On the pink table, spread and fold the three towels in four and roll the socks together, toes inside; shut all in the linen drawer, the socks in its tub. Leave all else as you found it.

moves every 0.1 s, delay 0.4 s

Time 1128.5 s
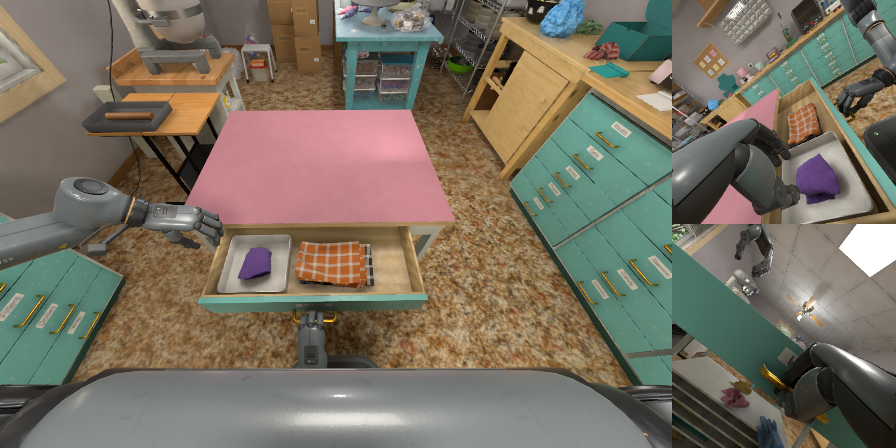C554 R478667291498571570498430571000t517545620i524553623m506552622r487555619e560617220 L415618326513599504405514473036t517479624i526427624m506427624r485427621e370536245 E500554

R500496517r500498499
R500496517r500498499
R500497517
R500497517t505524487r500499500
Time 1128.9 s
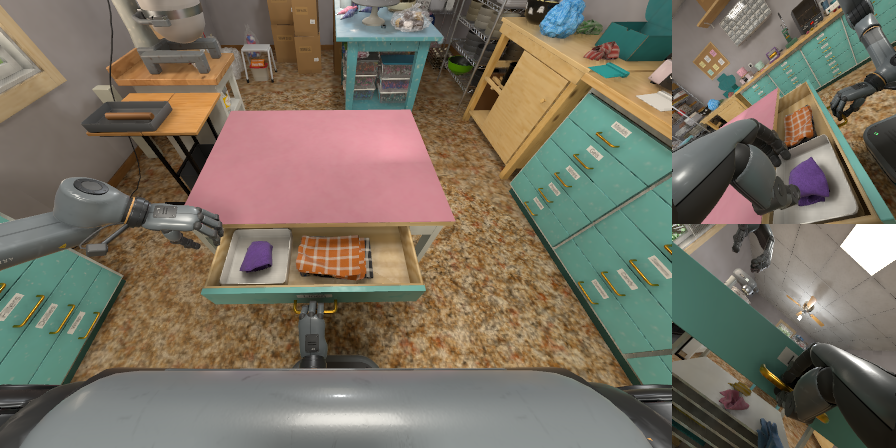C554 R478667298498571570498430571000t516546620i524553623m506552622r487553620e560618223 L415618326513599504405514473036t517479624i526427624m506427624r485427621e370536245 E500554

R500496517
R500496517
R500497517
R500496517r500499500
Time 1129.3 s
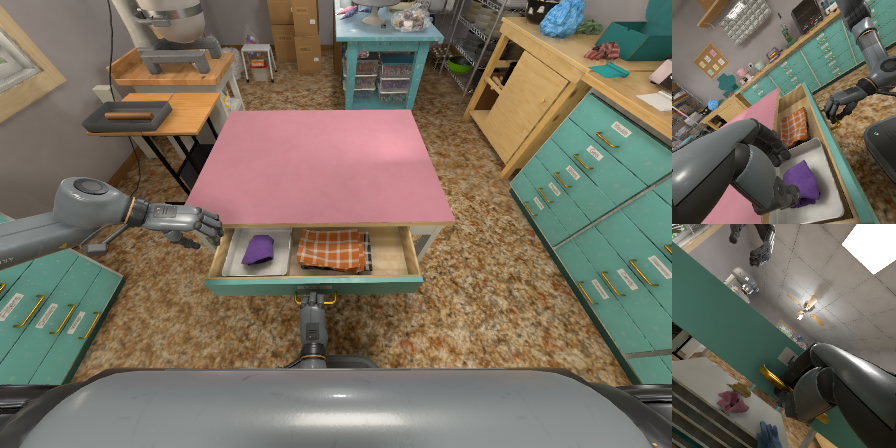C554 R478667304498571570498430571000t516546620i524553623m506552622r487552619e559618226 L415618326513599504405514473036t517479624i526427624m506427624r485427621e370536245 E500554

R500496517
R500496517
R500496517r500498500
R500496516
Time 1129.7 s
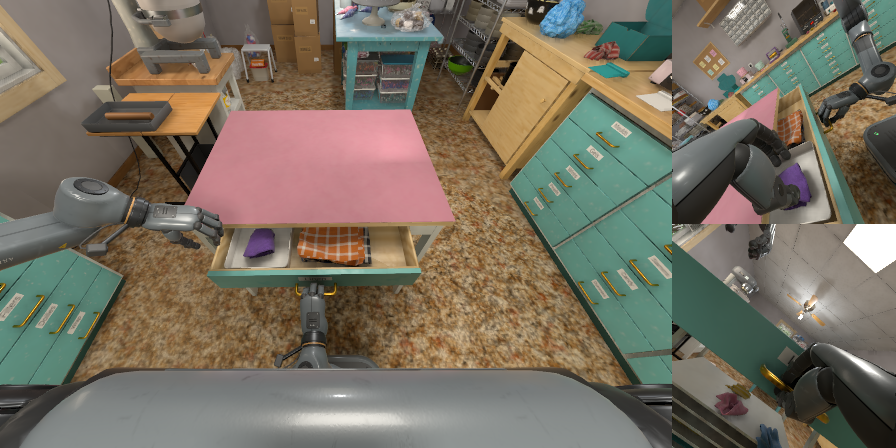C554 R478667311498571571498429571000t516546620i524553623m506552622r487552619e558619230 L415618326513599504405514473036t517479624i526427624m506427624r485427621e370536245 E500554

R500496516
R500496517r500498499
R500497517r500498499
R500496517
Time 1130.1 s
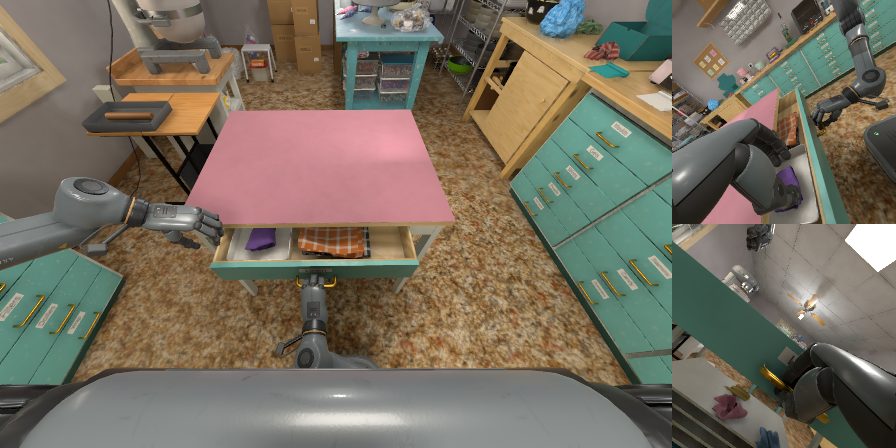C554 R478667317498571571498429571000t516545620i524553623m506552622r487551620e557619233 L415618326513599504405514473036t517479624i526427624m506427624r485427621e370536244 E500554

R500496517
R500496517
R500496517
R500496517
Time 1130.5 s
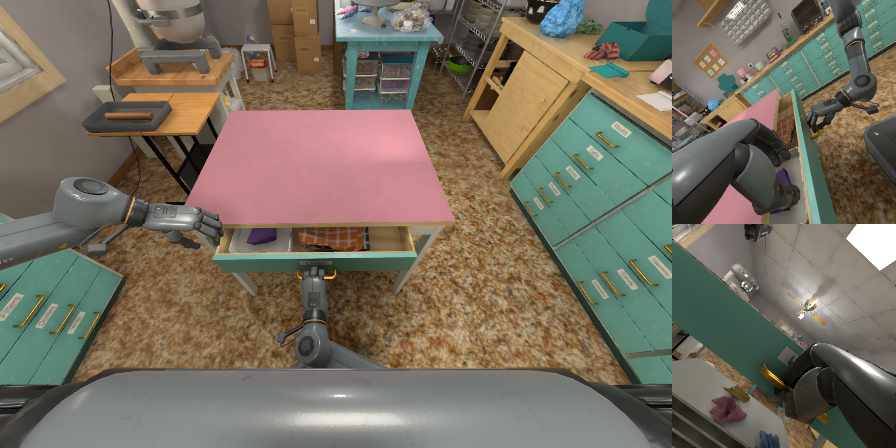C554 R478667324498571571498429571000t516546620i524553623m506552622r487550620e555619237 L415618326513599504405514473036t517479624i526427624m506427624r485427621e370536244 E500554

R500496516
R500496517
R500496516
R500496515500501500500
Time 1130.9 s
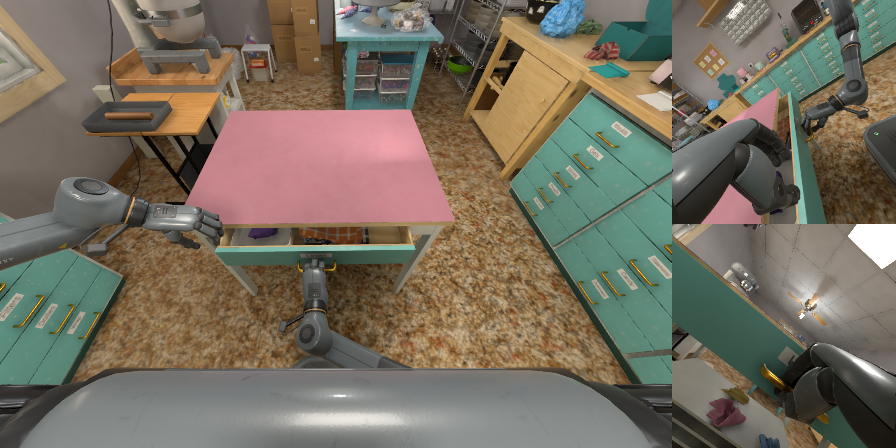C554 R478667330498571571498429571000t516546620i524552623m506552622r487550619e554619241 L415618326513599504405514473036t517479624i526427624m506427624r485427621e370536244 E500554

R500496514
R500496512500500500500
R500496511
R500496510
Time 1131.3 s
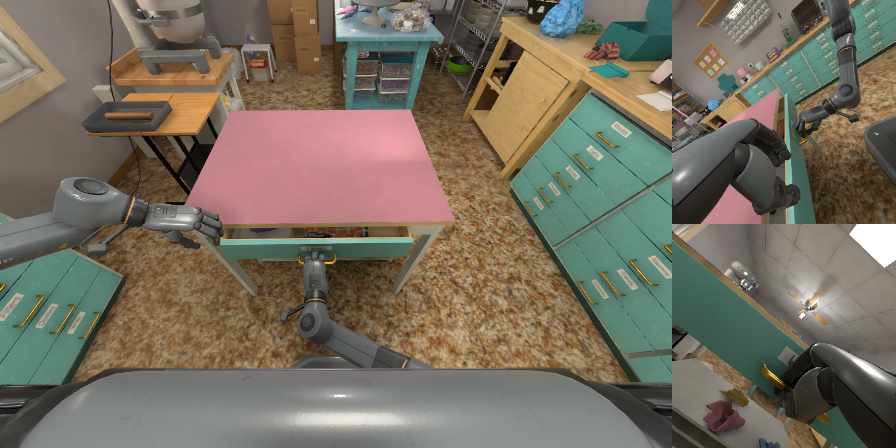C554 R478667336498571571498429571000t516546620i524552623m506552622r487550619e552619245 L415618326513599504405514473036t517479624i526427624m506427624r485427621e370536244 E500554

R500496507
hold
hold
hold
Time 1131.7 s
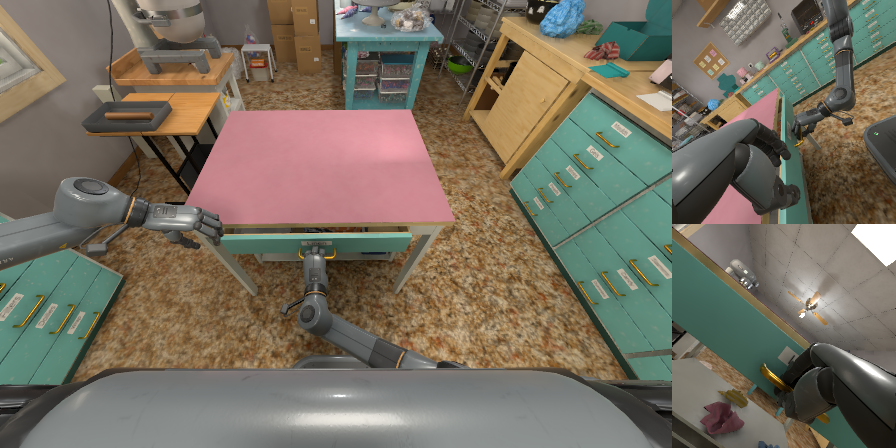C554 R478667341498571570498430571000t516546620i524552623m506552622r487550619e551619247 L415618326513599504405514473036t517479624i526427624m506427624r485427621e370536244 E500554

R500496503
R500496505
R500496506
R500496506
R500496506
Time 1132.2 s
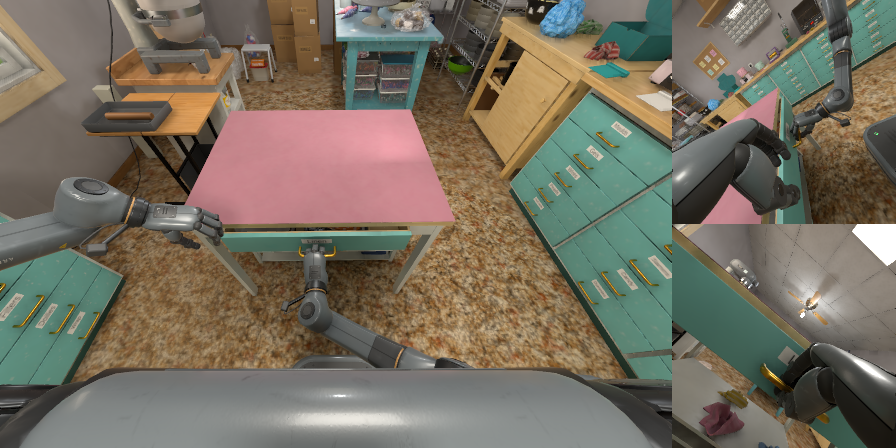C554 R478667342498571570498430571000t516546620i524552623m506552622r487550619e551619248 L415618326513599504405514473036t517479624i526427624m506427624r485427621e370536244 E500554

R500496506
R500496506
R500496506
R500496507
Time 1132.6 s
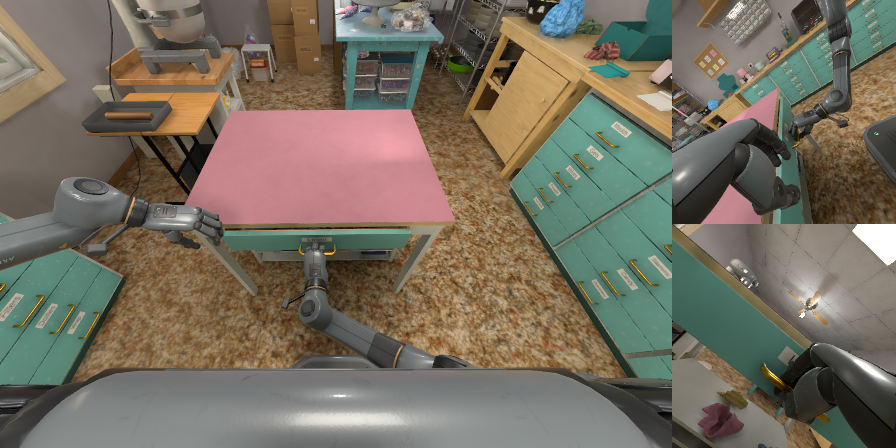C554 R478667344498571570498430571000t516546620i524552623m506552622r487550619e551619249 L415618326513599504405514473036t517479624i526427624m506427624r485427621e370536244 E500554

R500496507
R500496506
R501496506
R501496506
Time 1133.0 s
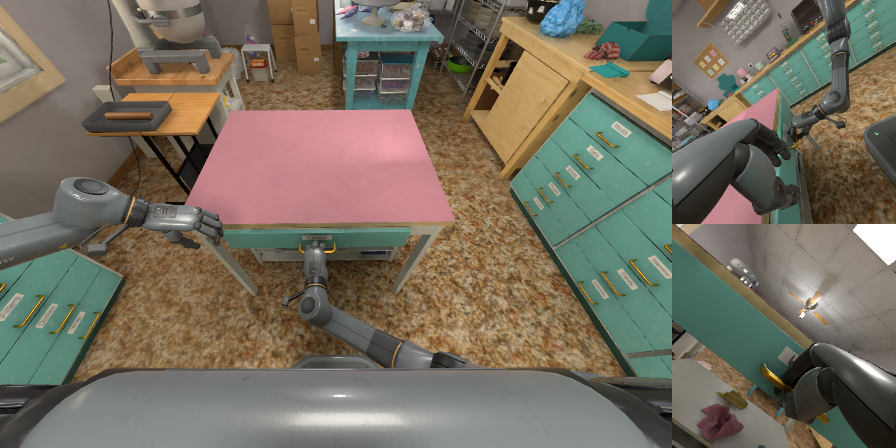C554 R478667346498571570498430571000t516546620i524552623m506552622r487550619e550618251 L415618326513599504405514473036t517479624i526427624m506427624r485427621e370536244 E500554

R500496506
R500496506
R500496506
R500496505
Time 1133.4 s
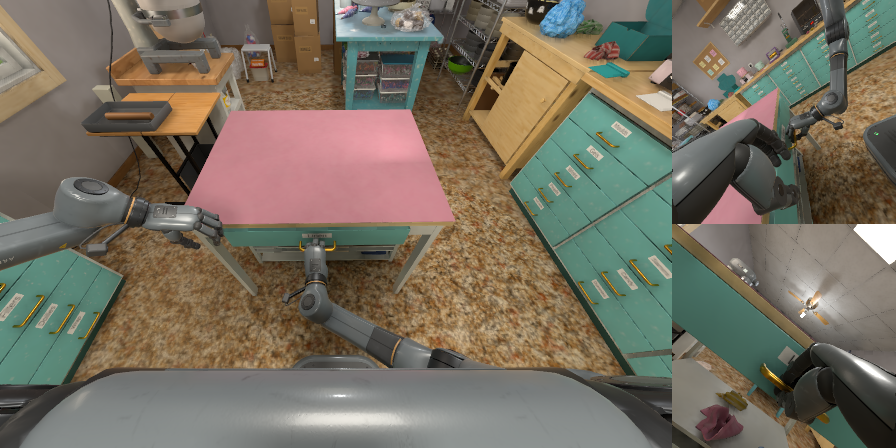C554 R478667348498571570498430571000t516546620i524552623m506552622r487550619e550618252 L415618326513599504405514473036t517479624i526427624m506427624r485427621e370536244 E500554

R500496504
R500496504
R500496504
R500496504
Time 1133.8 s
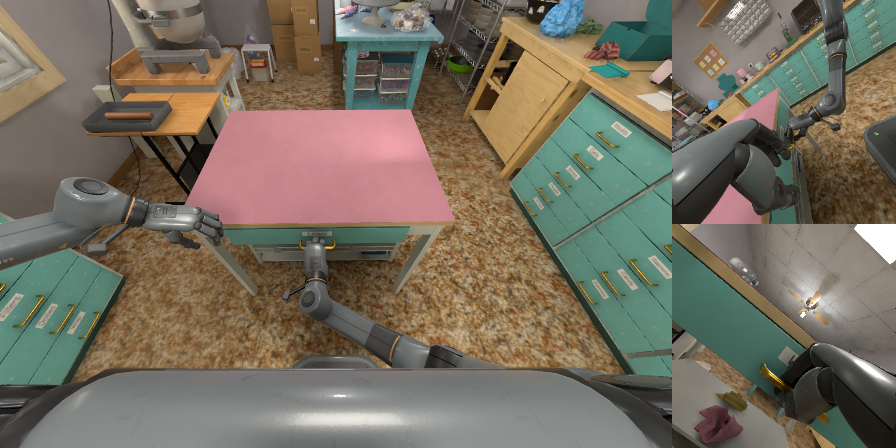C554 R478667350498571570498430571000t516546620i524552623m506552622r487550619e549618253 L415618326513599504405514473036t517479624i526427624m506427624r485427621e370536244 E500554

R500496504
R500496504
R500496504
R500496504
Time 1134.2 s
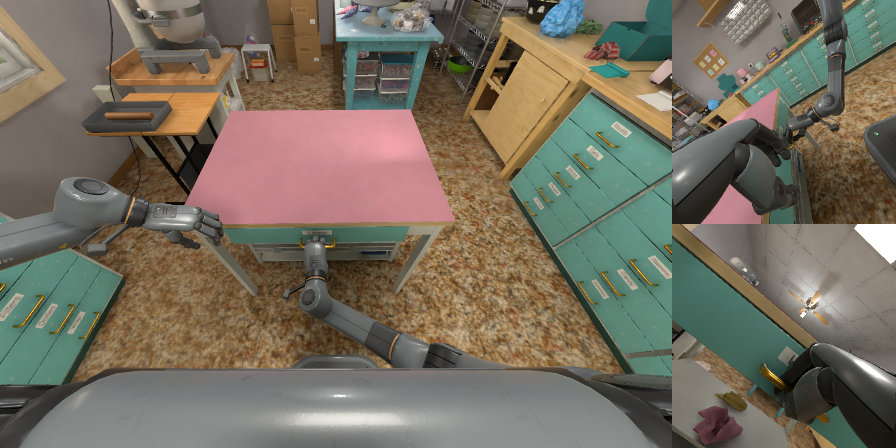C554 R478667351498571570498430571000t516546620i524552623m506552622r487550619e549618254 L415618326513599504405514473036t517479624i526427624m506427624r485427621e370536244 E500554

R500496504
R500496504
R500496504
R500496504
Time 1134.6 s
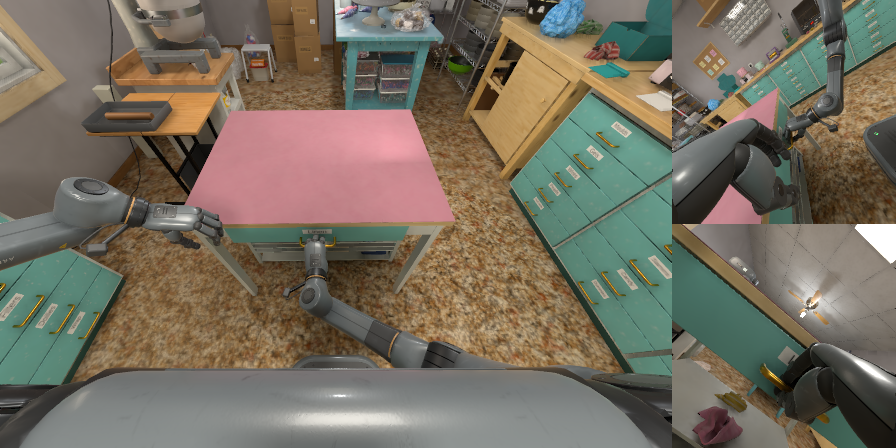C554 R478667352498571570498430571000t516546620i524552623m506552622r487550619e548617255 L415618326513599504405514473036t517479624i526427624m506427624r485427621e370536244 E500554

R500496504
R501496504
hold
R500496504
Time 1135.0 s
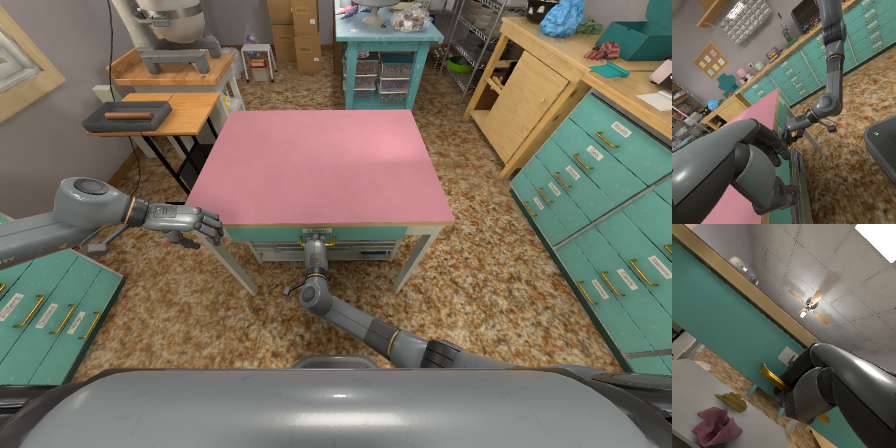C554 R478667353498571570498430571000t516546620i524552623m506552622r487550619e548617255 L415618326513599504405514473036t517479624i526427624m506427624r485427621e370536244 E500554

R500496504
R501496504r500499500
R501496505
R500496505r500499500
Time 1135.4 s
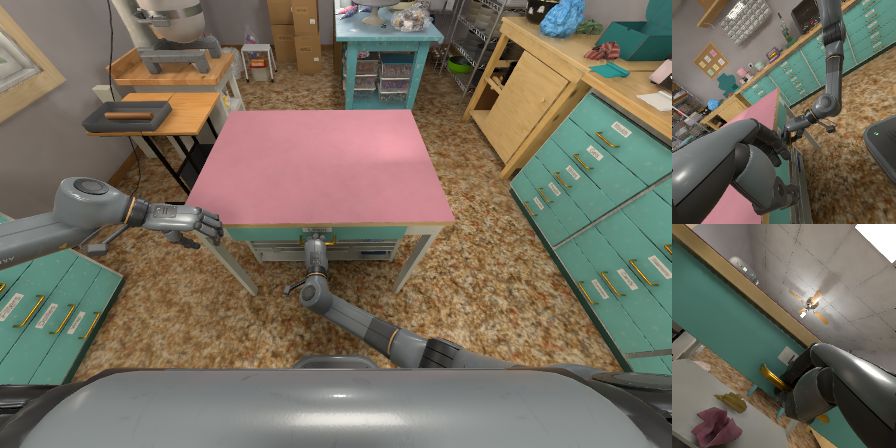C554 R478667354498571570498430571000t516546620i524552623m506552622r487550619e548617256 L415618326513599504405514473036t517479624i526427624m506427624r485427621e370536244 E500554

R500500499i499485493m500496499r500499500
Rr500499500
Rt505523488r500499500
R500498500t505523488i499483492m500495498r500498499
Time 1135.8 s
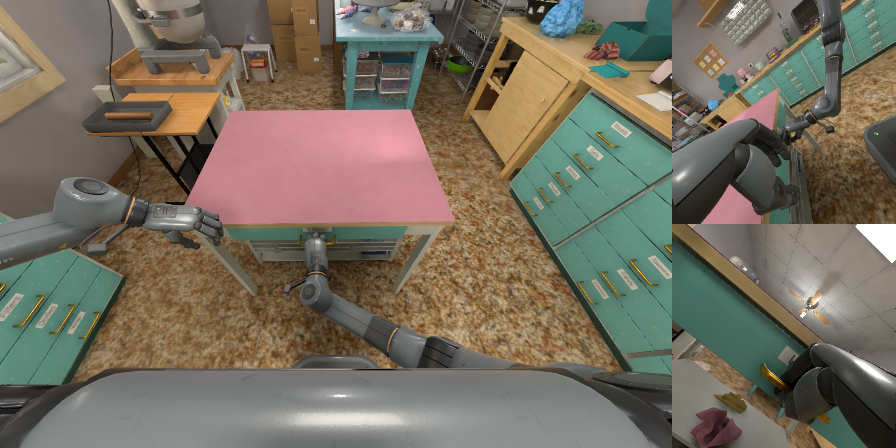C554 R478667354498571570498430571000t516546620i524552623m506552622r487549619e548617257 L415618326513599504405514473036t517479624i526427624m506427624r485427621e370536244 E500554

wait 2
R500498499t505522489i499484493r500499500
R500497499t503512495i499491496m500499499r500504501
R500497498t502494501i500503499m500506501r499510502
R500497497t501490503i500505501m500505502
R500497496t501485503i501510501m500510502r499509500
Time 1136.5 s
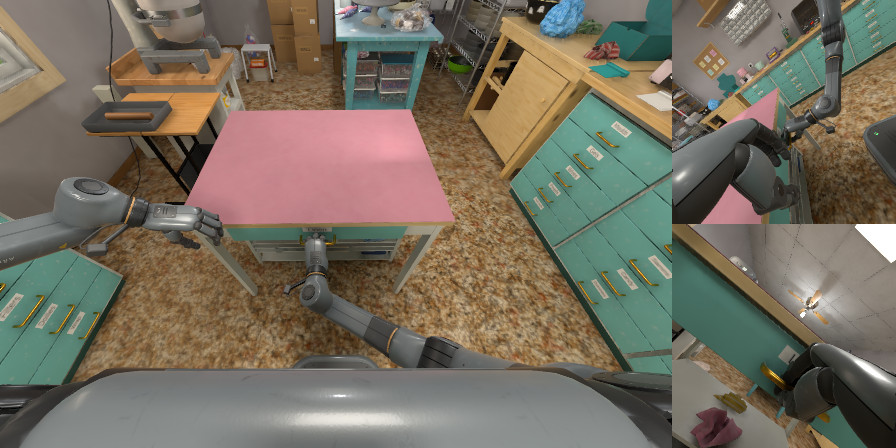C554 R478667354498571571498429571000t516547620i524553624m506553623r487547619e548617256 L415618326513599504405514473036t517479624i526427624m506427624r485427621e370536244 E500554

R500499496t500491502i500505501m500504501r499506500
R500500496t500490500i501508500m500508500r499509500
R500500497t500498500i500502500m500501500r500503501
R500498498t500494500i501506500m500506500r499506500
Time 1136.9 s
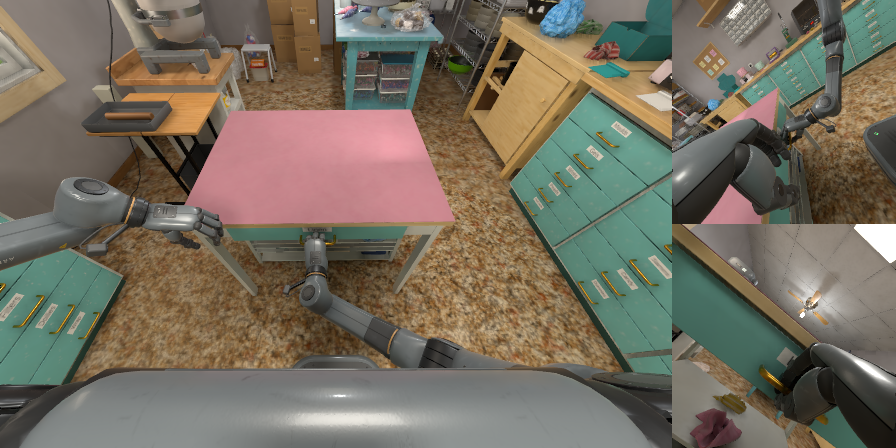C554 R477666353498571571499429571006t517537623i525558624m506559624r486557621e548617256 L415618326513599504405514473036t517479624i526427624m506427624r485427621e370537245 E500554

R500496498
R500495498
R501494498m500501500
R501492498
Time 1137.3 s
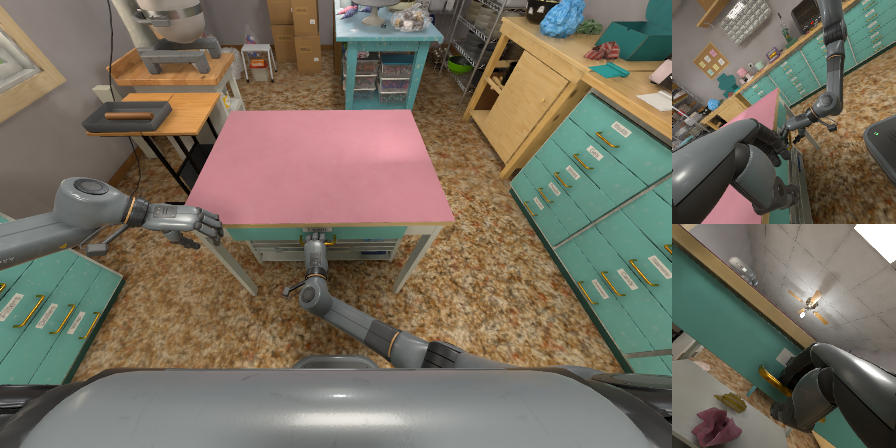C554 R477666352498571571498429571019t517529624i525565625m506565625r486564621e549618254 L415618326513599504405514473036t517479624i526427624m506427624r485427621e370537244 E500554

R500491497
R500491495
R500491493t500499500m500501500r500501500 Lt500502500i500498500m500499500r500499500
R500493492
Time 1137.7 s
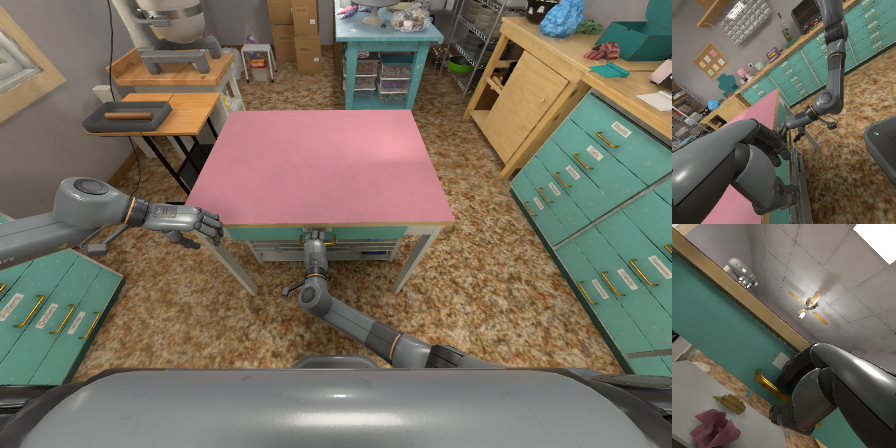C554 R478663351498571570498430571026t517526624i525568625m506568624r486568621e550618253 L415618326513599504405514473036t517479624i526427624m506427624r485427621e370537245 E500554

R500494492t500498500i500502500m500502500r500502500 L500499499t500502500i500497500m500498500r500498500
R501492490 L500499498t500502500m500498500r500497500
R502490487499499500500t500497500i500503500m500502500r500502500 L500499498t500503500i500498500m500497500
R503489485498499500500m500502500r500503500 L500499497t500503500i500497500m500497500r500497500
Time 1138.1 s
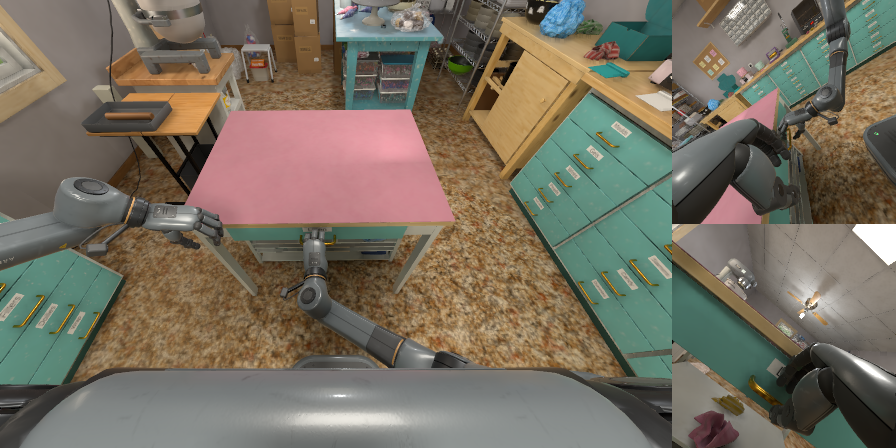C554 R477659348498571570498430571027t517525624i525568625m506569625r485569621e551619250 L415618326513599504405514473038t516480623i526426624m506426624r485426621e370537245 E500554

R504488483498499500500t500498500i500502500m500502500 L500498497
R505486484498498499500t500496500i500503500m500504500r500504500 L500498497t500503500i500497500m500497500r500497500
R506486485497498499500t500498500m500502500r500502500 L500498496
R508486486497497500500t500495500i500505500m500505500r500504500 L500497496t500504500i500497500m500497500r500497500
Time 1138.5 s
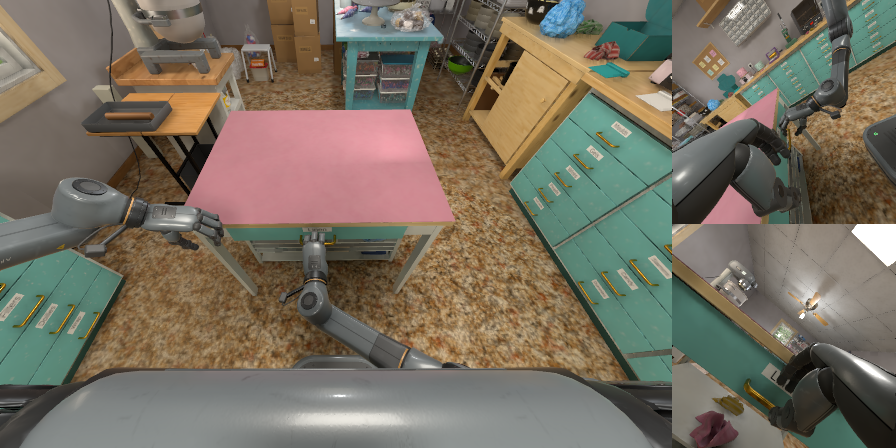C554 R478655342497572569498431572032t517522624i526571625m506571625r485571621e554619244 L415618325513599503405514473044t516483623i526423624m506423624r485423621e370535244 E500554

R510485487496496500500t500498500i500502500m500502500r500502500 L500497495
R512485488495496500500t500494500i500505500m500505500r500505500 L500497495t501503500i500497500m500497500r500497500
R513486489495496499500t500498500i500502500m500502500r500502500 L500497495
R514488490495495499500t500494500i501506500m500506500r499506500 L500498495t500503500i500497500m500497500r500497500
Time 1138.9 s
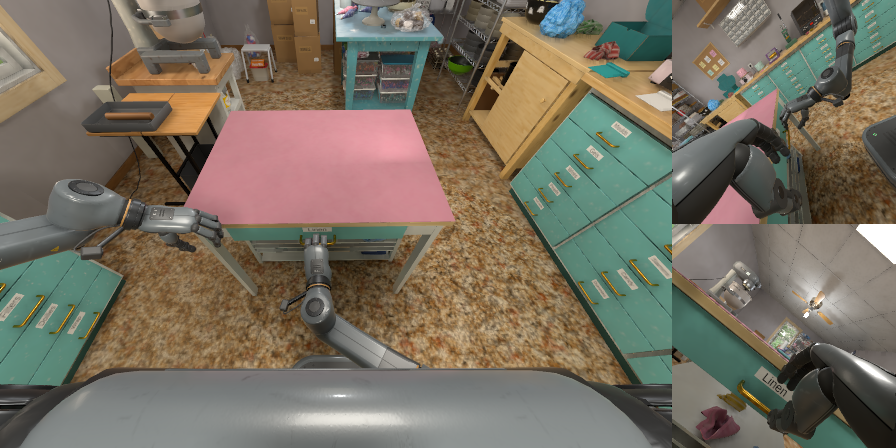C554 R481649335495575566494434575039t517519624i526575625m506575625r485575621e559619236 L415617324513599504405514473050t516486624i527420624m506420624r484420621e371531244 E500554

R515488490495495499500t500498500i500502500m500502500r500502500 L500498495
R516488491495495499500t500493500i501506500m500506500r499506500 L500497495t500504500i500497500m500497500r500497500
R517489491495495499500t500498500i500502500m500501500r500502500 L500497495t500502500m500498500
R518490491496495499500t500493500i501506500m500506500r499506500 L500497495t500504500i500496500m500496500r500496500
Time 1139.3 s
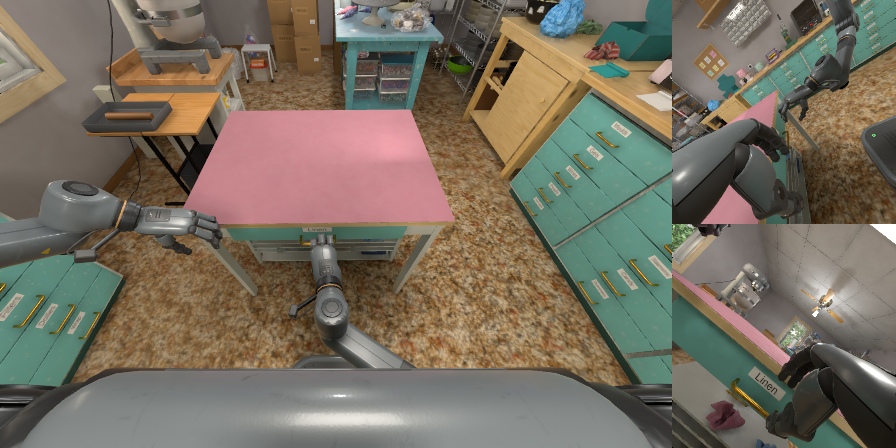C554 R486643330491580560488440579048t517515624i526579625m506579625r485579621e566618229 L415616321513599503405514473056t517489624i527417624m506417624r484417621e373525244 E500554

R518491492496495499500t500498500i500502500m500502500r500502500 L499497495t500502500i500498500m500498500r500498500
R519491493495495499500t500494500i501506500m500507500r499506500e524491498 L499498495t500504500i500497500m500497500r500497500
R519492493495495499500t500498500i500502500m500502500r500502500e526490500 L500498496t500502500
R520493494496495499500t500494500i501506500m500506500r499506500e526488500 L501498497t500504500i500496500m500496500r500496500
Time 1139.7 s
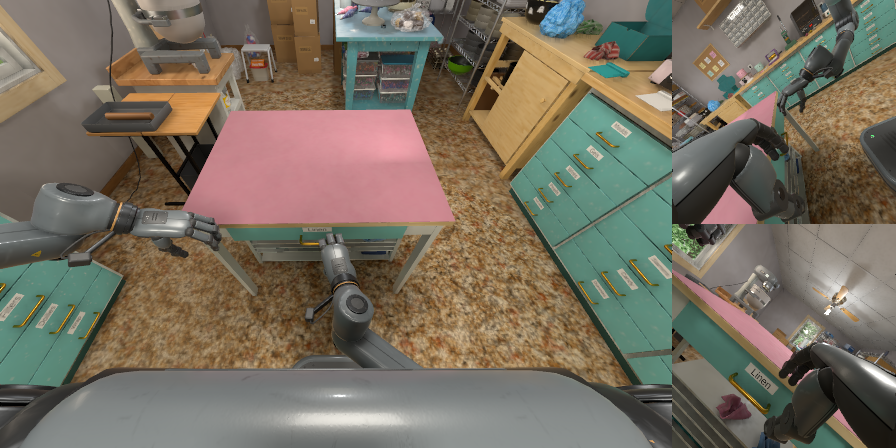C554 R494638326488584553481446582058t516510624i527584625m506584625r484584621e574615223 L415614319513599503405514473063t517493624i527414625m506413624r484413621e375519245 E500554

R520494494496495498500t500497500i500502500m500502500r500502500e526487501 L500498497t500502500i500498500m500498500r500498500
R518495495497496498500t500495500i500505500m500505500r500505500e524487502 L500498497t500504500i500496500m500496500r500496500
R516496497497497499500i500503500m500503500r500503500e520488502 L500499497i500498500m500498500r500498500
R512497498498497499500t501497500i500503500m500503500r500503500 L500499498t500504500i500497500m500496500r500496500
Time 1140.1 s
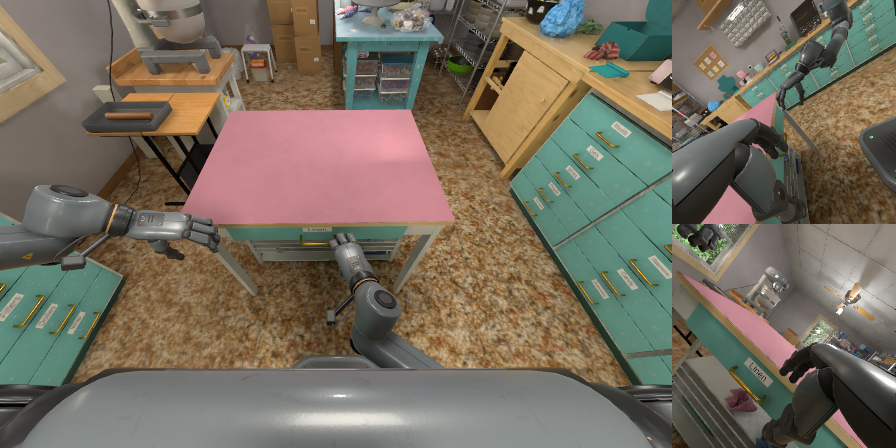C554 R502634322485588546473452583068t516505624i527589625m506589625r484589621e585610223 L415614317513599503405514473069t517496624i527410625m506410624r484410621e377515245 E500554

R508498498499498499500m500502500r500502500 Li500498500m500498500
R504499499499499500500i500501500
hold
hold
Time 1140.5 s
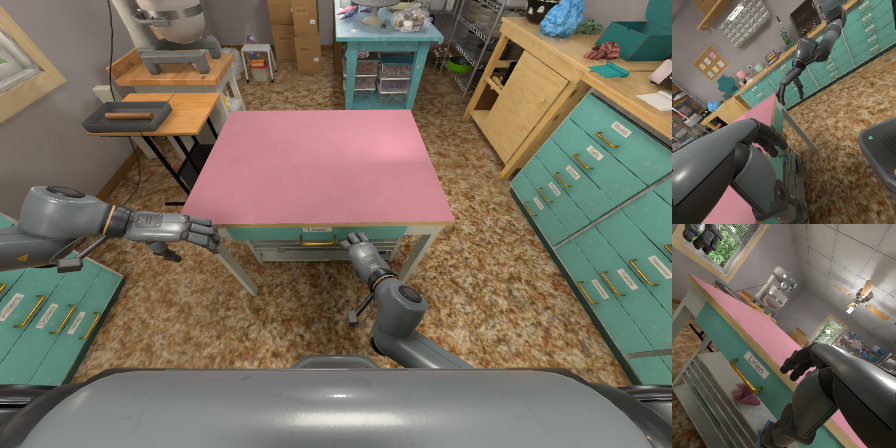C554 R509633320484590541467456583078t516500624i528594625m506594625r483594621e594605223 L414613316513599503405514473077t516500624i528407625m506407624r483407621e377513245 E500554

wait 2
R501500500
hold
R500500500
hold
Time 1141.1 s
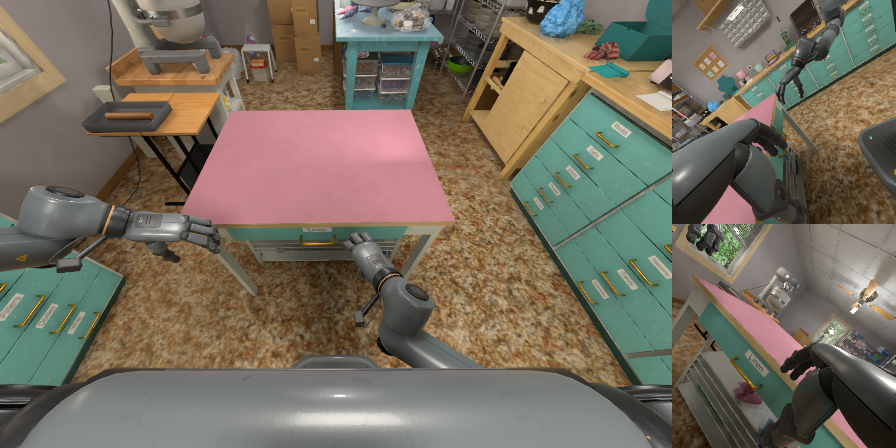C554 R510633320484590540466457583080t517499624i528594625m506595625r483595621e596604223 L414613316513599503405514473080t516502624i528406625m506405624r483405621e378513245 E500554

hold
hold
hold
hold
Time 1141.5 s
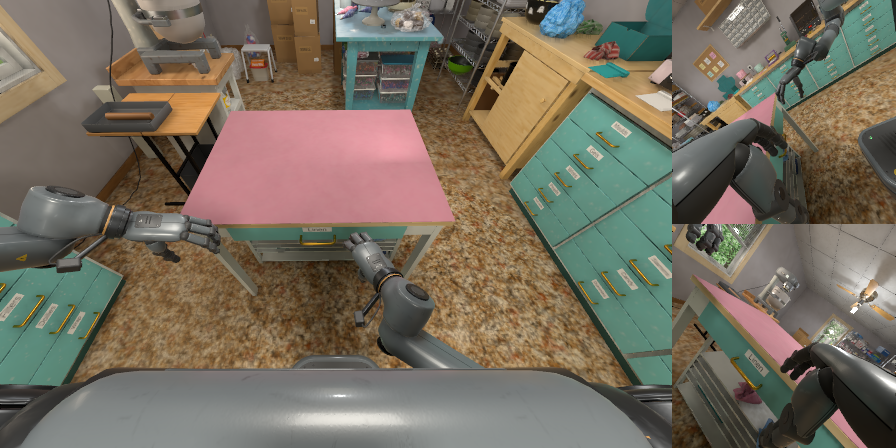C554 R510633320484590540466457583080t517499624i528594625m506595625r483595621e596604223 L414613316513599503405514473080t516502624i528406625m506405624r483405621e378513245 E500554

hold
hold
hold
hold
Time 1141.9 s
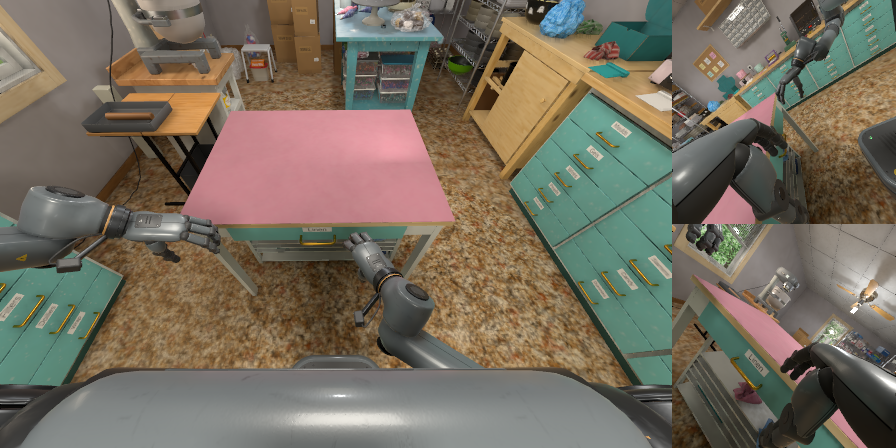C554 R510633320484590540466457583080t517499624i528594625m506595625r483595621e596604223 L414613316513599503405514473080t516502624i528406625m506405624r483405621e378513245 E500554

done
